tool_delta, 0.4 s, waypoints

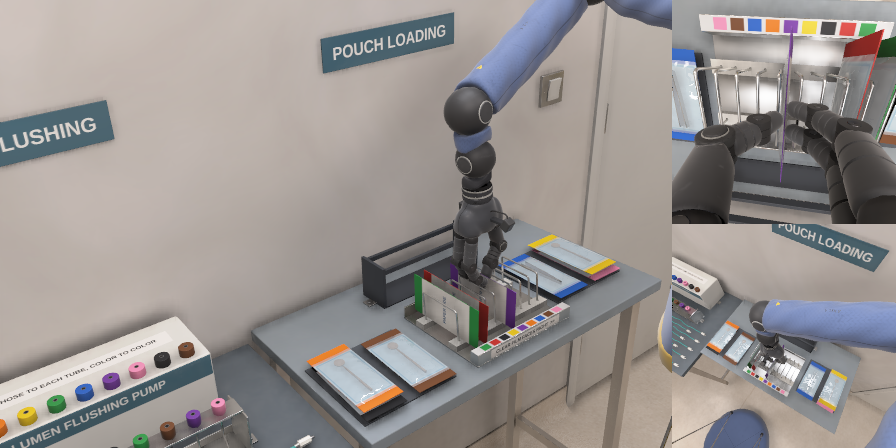R 259 746 1258, 8 100 5, -82 10 -56, 3, tips 0 -13 176, 15 13 178, -15 12 178. Base. Camera 859, -3 44 90, 100 6 0

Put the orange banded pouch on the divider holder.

R500499495500500500502t500498500i500500500m500501500 B500500500
